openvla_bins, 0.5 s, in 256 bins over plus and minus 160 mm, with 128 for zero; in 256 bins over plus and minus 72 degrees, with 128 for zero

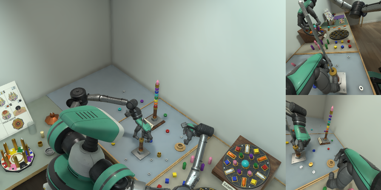R 223 235 1742, -35 71 61, 3 -64 76, 24, tips 17 20 106, 17 74 108, 6 44 74, -10 40 66, -21 40 59. L -8 267 1846, -19 94 29, -92 -28 27, 21, tips 17 -22 106, 17 -72 108, 6 -43 74, -10 -41 66, -22 -39 59. Base. Camera 2257, 4 -77 -64

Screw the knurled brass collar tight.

128 128 128 128 128 128 65 128 128 128 128 128 128 128 128 128 128 128 128 128 128 128 130 129 129 126 64 75 55 128 128 128 128 128 128 128 128 128 128 128 128 128 128 128 128 128 128
